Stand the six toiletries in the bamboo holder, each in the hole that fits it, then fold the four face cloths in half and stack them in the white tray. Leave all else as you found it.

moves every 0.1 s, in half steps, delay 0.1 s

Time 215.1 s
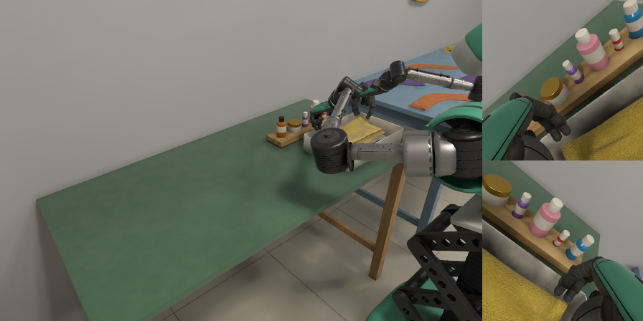C532 R613649572500600500440500580036t515521625i524572626m506572625r490540566l478539559e712618548 L567649543500600500560500420036t515479624i523428626m507427625r490460566l479461559e551614443

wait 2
R500488500t500495500i500505500m500505500 L500488500t500506500i500494500m500494500
R501474498t500489500i500511500m500511500 L500476500t500512500i500488500m500489500
R503460497t500484500i500516500m500516500 L501460498t500516500i500483500m500484500e496476505
R504452495t500482500i500517500m500517500 L504450495t500518500i500482500m500483500
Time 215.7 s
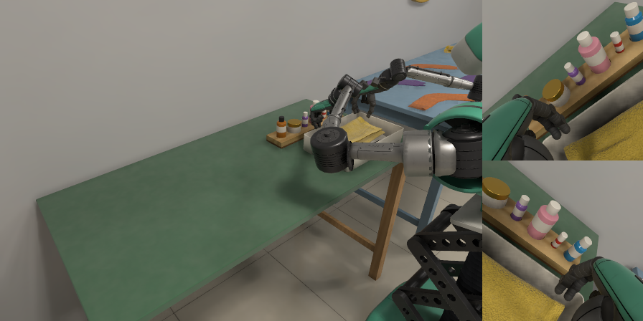C532 R613647572500600500440500580045t515517625i524577626m506577625r490540566l478539559e712617549 L567646543500600501560500420047t515484624i523422626m507422625r490460566l479461559e551613444

R507446490t500482500i499516500m500518500 L508448488t500518500i500484500m500482500
R514448483t500482499i500517499m500518500 L514450481t500518499i500484499m500482500
R517452478t500488498i500512498 L517450478
R518452476e508478502 L518452476i500494499
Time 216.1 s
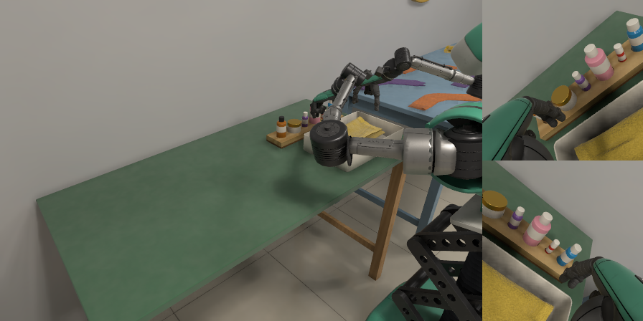C532 R614638570500600500440500580084t515497625i524596626m506597626r490540566l478539559e712614550 L568638541500600501560500420086t515504624i524403626m507403625r490460566l479461559e550609444

R518454476 L517454478
R517454478 L517454478
R515460479 L517460480
R512466483 L514466483
